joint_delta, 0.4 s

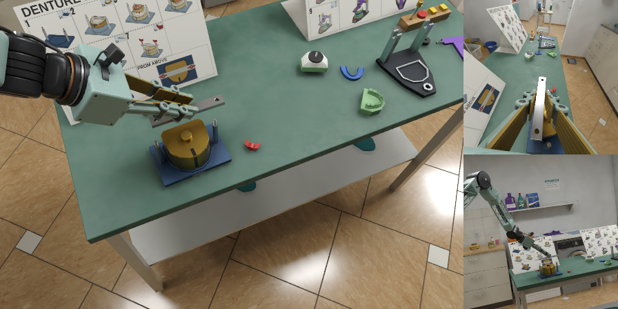R joints -44 52 98 -102 33 139, 869 560 165, 75 -2 -67, -4 -100 -2, 23. Torso joints 227. Camera 756 63 832, 21 45 -87, 91 -41 1

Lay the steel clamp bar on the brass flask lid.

R512486552425489550490
